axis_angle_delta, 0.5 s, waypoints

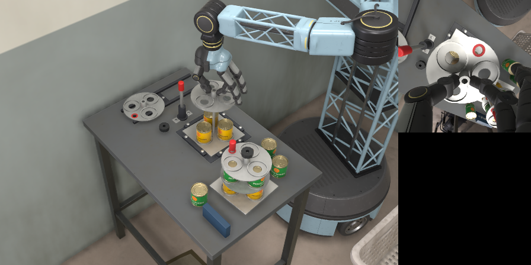R 669 70 219, -3 4 -100, -71 70 5, 14, tips 0 -20 175, 30 94 176, 0 17 178, -30 95 176. Base. Camera 1225 1204 1324, -28 -63 -72, -91 41 0

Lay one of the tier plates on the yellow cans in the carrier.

position: 0.2 0.6 -0.4; rotation: -0.01 0.00 1.00 1.5; gripper: 0.0; thumb: 0.0 2.5 -1.1; index: 0.0 0.0 0.0; middle: 0.0 -3.7 -2.1; ring: 0.0 0.0 0.0
base: 0.0 0.0 0.0
